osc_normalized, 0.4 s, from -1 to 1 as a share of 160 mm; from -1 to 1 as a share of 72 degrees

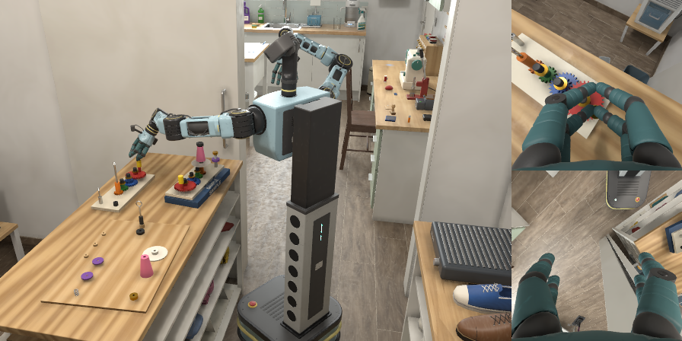R 389 -334 396, 0 0 -100, 0 100 0, 112, tips 19 -66 131, 19 66 131, -19 66 131, -19 -66 131. L 640 399 119, 26 56 -79, 92 -40 2, 0, tips 19 5 131, 19 -7 131, -19 -10 130, -19 3 127. Base. Camera -1185 1294 979, 67 -61 -43, -67 -74 -1

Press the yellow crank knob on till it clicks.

[0.014, 0.009, -0.002, 0.000, 0.000, 0.000, -1.00, 0.000, 0.000, 0.000, 0.000, 0.000, 0.000, 0.000, 0.000, 0.000, 0.000, 0.000, 0.000, 0.002, -0.011, 0.174, 0.003, 0.000, -0.028, 1.00, 0.000, 0.008, 0.004, 0.000, 0.000, 0.000, 0.000, -0.008, 0.004, 0.000, 0.000, 0.000, -0.001, 0.000, 0.001]
